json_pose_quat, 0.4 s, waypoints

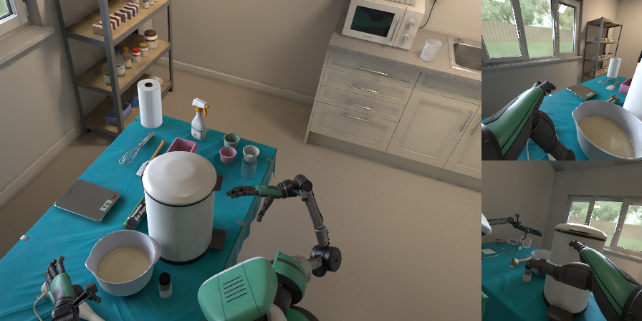R 294 -363 245, 36 62 -70, 82 16 56, 93, tips 85 35 105, 25 140 101, 4 148 106, -15 138 102, -34 124 84. L 676 65 230, 2 -68 -74, -92 28 -29, 96, tips 15 36 106, 21 -130 107, 4 -131 108, -13 -131 105, -31 -125 83. Camera 113 543 1336, 18 -71 -68, -94 -33 9
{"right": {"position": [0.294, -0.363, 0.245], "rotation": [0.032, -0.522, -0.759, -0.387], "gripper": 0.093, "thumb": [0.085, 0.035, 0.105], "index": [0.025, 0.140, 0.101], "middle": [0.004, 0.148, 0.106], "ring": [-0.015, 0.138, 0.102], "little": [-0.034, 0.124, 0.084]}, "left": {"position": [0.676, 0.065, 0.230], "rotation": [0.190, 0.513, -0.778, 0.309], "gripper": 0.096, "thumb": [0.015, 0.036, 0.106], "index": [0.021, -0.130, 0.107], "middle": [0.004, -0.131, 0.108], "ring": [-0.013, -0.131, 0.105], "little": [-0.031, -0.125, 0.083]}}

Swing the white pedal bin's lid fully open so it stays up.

{"right": {"position": [0.293, -0.363, 0.245], "rotation": [0.033, -0.522, -0.759, -0.388], "gripper": 0.032, "thumb": [0.059, 0.102, 0.075], "index": [0.027, 0.144, 0.097], "middle": [0.004, 0.153, 0.103], "ring": [-0.018, 0.144, 0.098], "little": [-0.040, 0.123, 0.085]}, "left": {"position": [0.676, 0.065, 0.231], "thumb": [0.014, 0.036, 0.106], "index": [0.020, -0.130, 0.106], "ring": [-0.013, -0.132, 0.104], "little": [-0.030, -0.125, 0.083]}}
